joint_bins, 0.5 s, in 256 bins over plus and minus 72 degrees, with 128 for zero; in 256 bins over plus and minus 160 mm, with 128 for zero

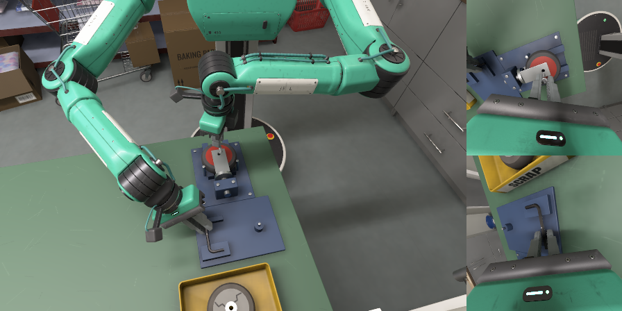R joints 64 34 -70 77 -92 63 30, 715 -125 28, 16 52 -84, 14 -85 -50, 13. L joints 80 8 -82 93 82 -96 154, 519 -85 120, -4 -3 -100, -94 35 3, 12. Torso joints 654. Base. Camera 982 -71 673, -60 3 -80, 5 100 1

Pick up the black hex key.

128 128 128 128 128 128 128 0 128 128 129 126 132 129 90 0 128 128 128 128
